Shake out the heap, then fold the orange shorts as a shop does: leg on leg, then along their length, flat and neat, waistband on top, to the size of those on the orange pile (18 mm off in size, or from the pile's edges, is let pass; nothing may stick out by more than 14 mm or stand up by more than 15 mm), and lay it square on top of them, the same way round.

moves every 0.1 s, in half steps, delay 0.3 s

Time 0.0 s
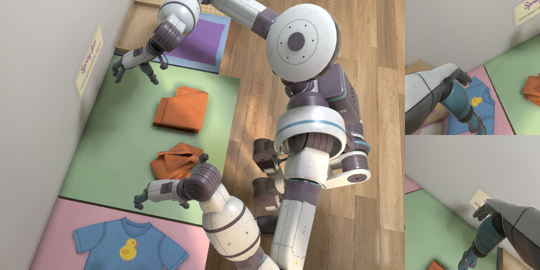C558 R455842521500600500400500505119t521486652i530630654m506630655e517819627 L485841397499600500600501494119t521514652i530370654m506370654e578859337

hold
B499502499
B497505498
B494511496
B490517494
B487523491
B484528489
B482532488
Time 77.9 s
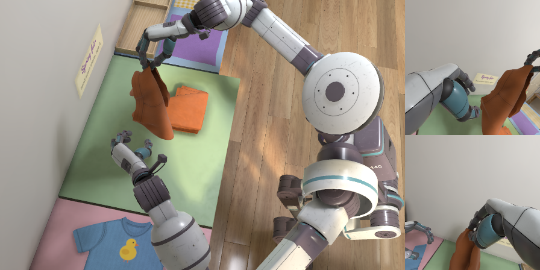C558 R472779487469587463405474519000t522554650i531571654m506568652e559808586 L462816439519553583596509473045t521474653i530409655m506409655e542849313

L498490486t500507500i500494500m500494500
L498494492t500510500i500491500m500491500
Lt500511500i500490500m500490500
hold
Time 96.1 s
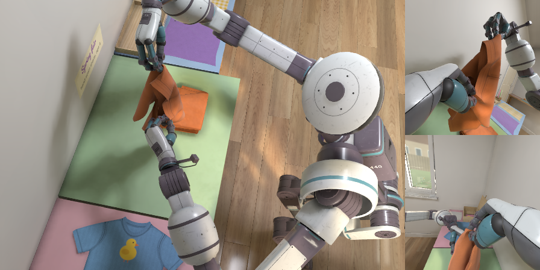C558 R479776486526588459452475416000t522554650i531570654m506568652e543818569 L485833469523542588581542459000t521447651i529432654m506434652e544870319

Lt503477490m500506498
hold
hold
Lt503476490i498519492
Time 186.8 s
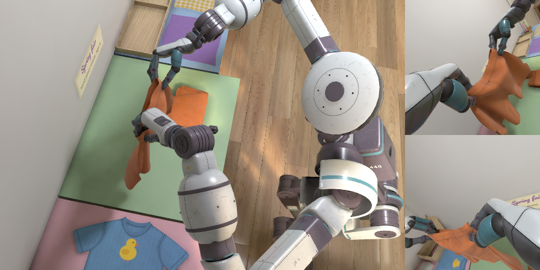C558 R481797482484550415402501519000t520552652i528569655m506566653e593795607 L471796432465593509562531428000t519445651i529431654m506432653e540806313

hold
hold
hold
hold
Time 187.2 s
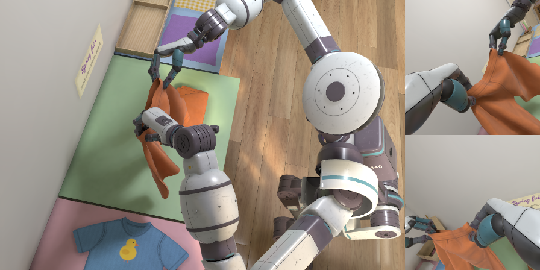C558 R482796482483550415402501519000t520552652i528569655m506566653e593795607 L472795432465593509562531428000t519445651i529431654m506432653e540806313

hold
hold
hold
hold
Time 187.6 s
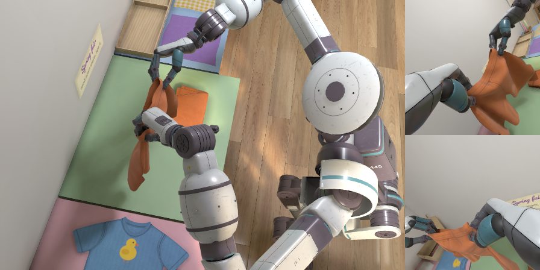C558 R482796482483550415402501519000t520552652i528569655m506566653e593795607 L472795432465593509562531428000t519445651i529431654m506432653e540806313

hold
hold
hold
hold
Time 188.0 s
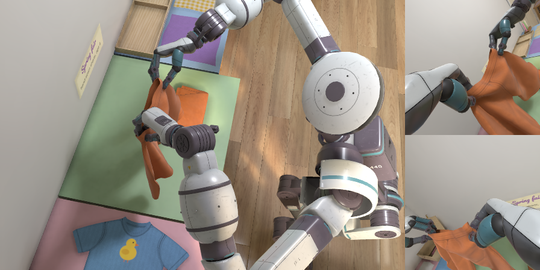C558 R482796482483550415402501519000t520552652i528569655m506566653e593795607 L472795432465593509562531428000t519445651i529431654m506432653e540806313

hold
hold
hold
hold
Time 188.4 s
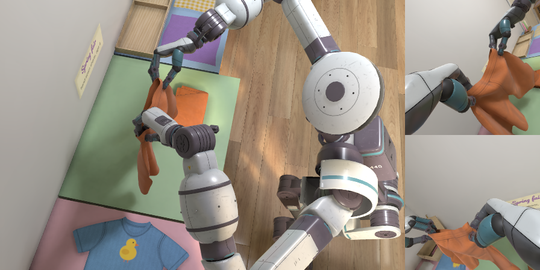C558 R482796482483550415402501519000t520552652i528569655m506566653e593795607 L472795432465593509562531428000t519445651i529431654m506432653e540806313

hold
hold
hold
hold
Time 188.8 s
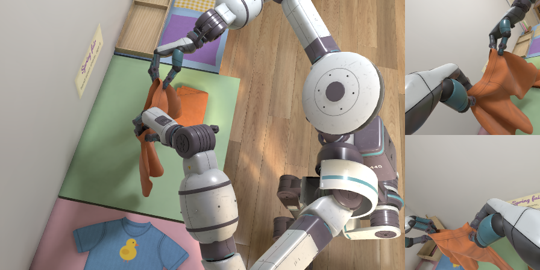C558 R482796482483550415402501519000t520552652i528569655m506566653e593795607 L472795432465593509562531428000t519445651i529431654m506432653e540806313

hold
hold
hold
hold
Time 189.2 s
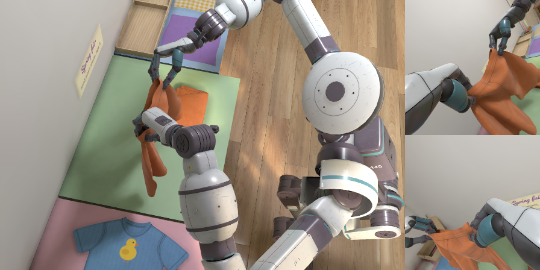C558 R482796482483550415402501519000t520552652i528569655m506566653e593795607 L472795432465593509562531428000t519445651i529431654m506432653e540806313

hold
hold
hold
hold
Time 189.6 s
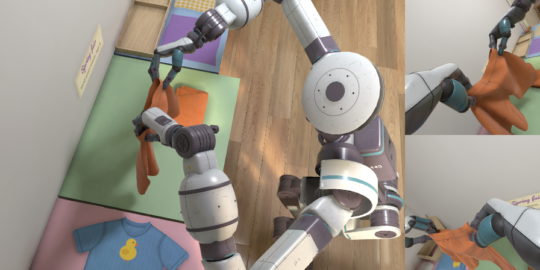C558 R482796482483550415402501519000t520552652i528569655m506566653e593795607 L472795432465593509562531428000t519445651i529431654m506432653e540806313

hold
hold
hold
hold
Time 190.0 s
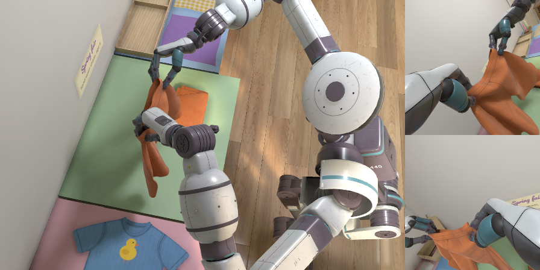C558 R482796482483550415402501519000t520552652i528569655m506566653e593795607 L472795432465593509562531428000t519445651i529431654m506432653e540806313

hold
hold
hold
hold
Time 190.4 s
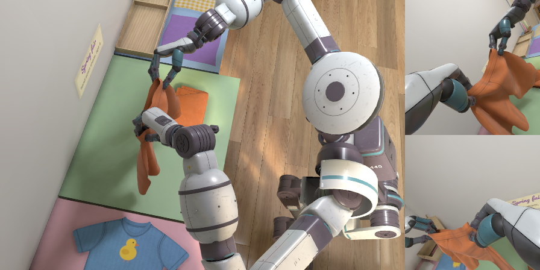C558 R482796482483550415402501519000t520552652i528569655m506566653e593795607 L472795432465593509562531428000t519445651i529431654m506432653e540806313

hold
hold
hold
hold
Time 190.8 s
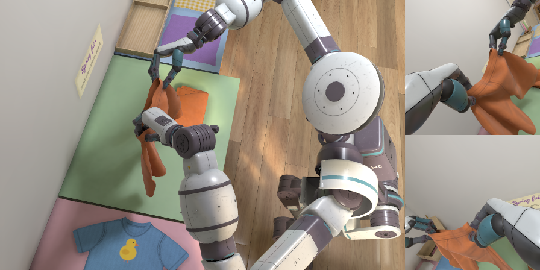C558 R482796482483550415402501519000t520552652i528569655m506566653e593795607 L472795432465593509562531428000t519445651i529431654m506432653e540806313

hold
hold
hold
hold
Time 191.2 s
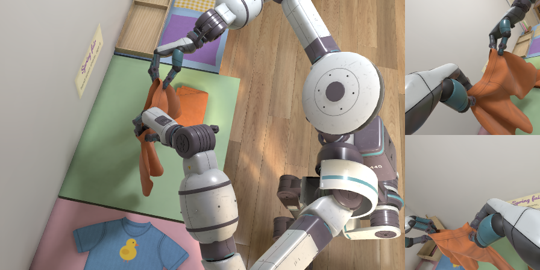C558 R482796482483550415402501519000t520552652i528569655m506566653e593795607 L472795432465593509562531428000t519445651i529431654m506432653e540806313

hold
hold
hold
hold
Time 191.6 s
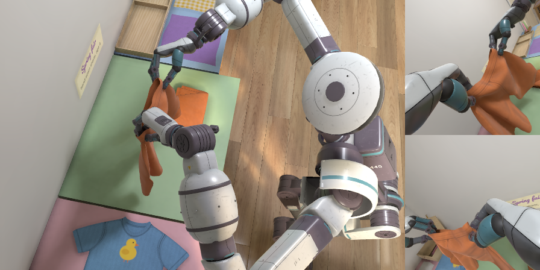C558 R482796482483550415402501519000t520552652i528569655m506566653e593795607 L472795432465593509562531428000t519445651i529431654m506432653e540806313

hold
hold
hold
hold
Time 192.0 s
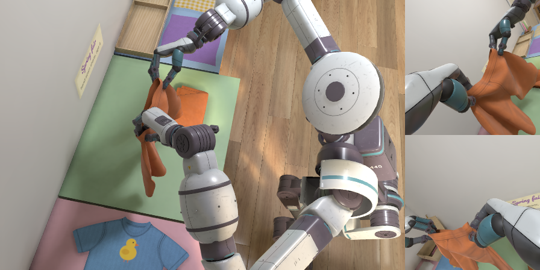C558 R482796482483550415402501519000t520552652i528569655m506566653e593795607 L472795432465593509562531428000t519445651i529431654m506432653e540806313

hold
hold
hold
hold
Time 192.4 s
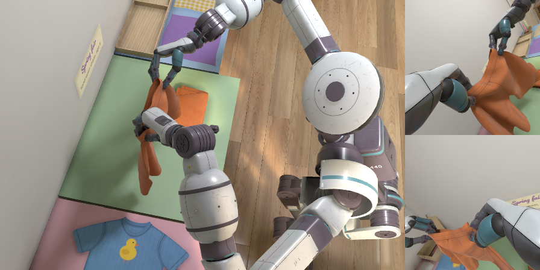C558 R482796482483550415402501519000t520552652i528569655m506566653e593795607 L472795432465593509562531428000t519445651i529431654m506432653e540806313

hold
hold
hold
hold
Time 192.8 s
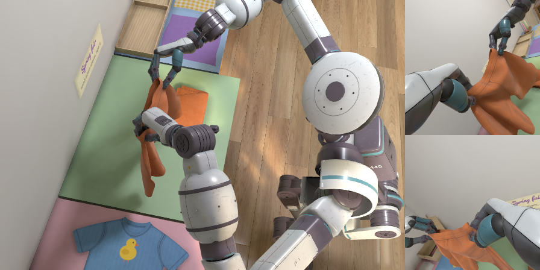C558 R482796482483550415402501519000t520552652i528569655m506566653e593795607 L472795432465593509562531428000t519445651i529431654m506432653e540806313

hold
hold
hold
hold
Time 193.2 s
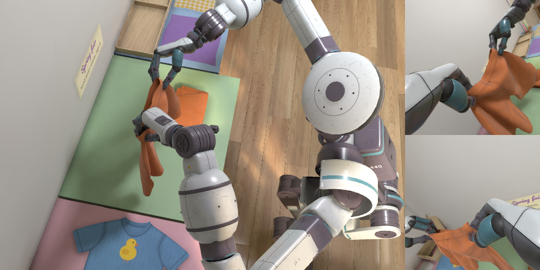C558 R482796482483550415402501519000t520552652i528569655m506566653e593795607 L472795432465593509562531428000t519445651i529431654m506432653e540806313

hold
hold
hold
hold
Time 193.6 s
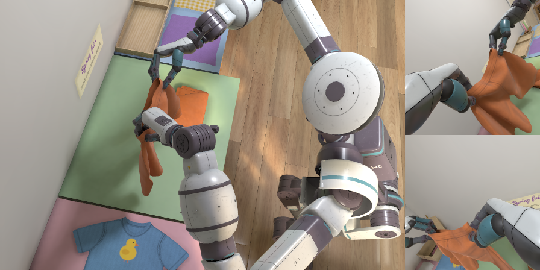C558 R482796482483550415402501519000t520552652i528569655m506566653e593795607 L472795432465593509562531428000t519445651i529431654m506432653e540806313

hold
hold
hold
hold
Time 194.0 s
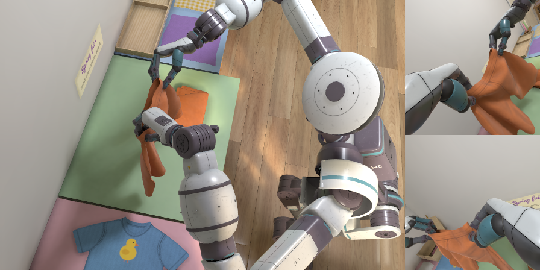C558 R482796482483550415402501519000t520552652i528569655m506566653e593795607 L472795432465593509562531428000t519445651i529431654m506432653e540806313

hold
hold
hold
hold
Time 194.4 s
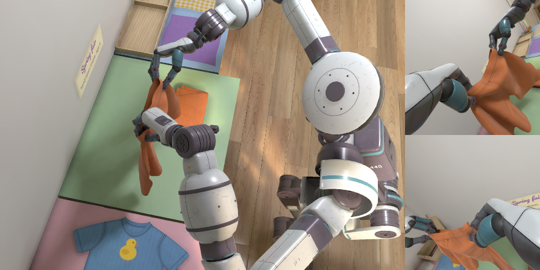C558 R482796482483550415402501519000t520552652i528569655m506566653e593795607 L472795432465593509562531428000t519445651i529431654m506432653e540806313

hold
hold
hold
hold
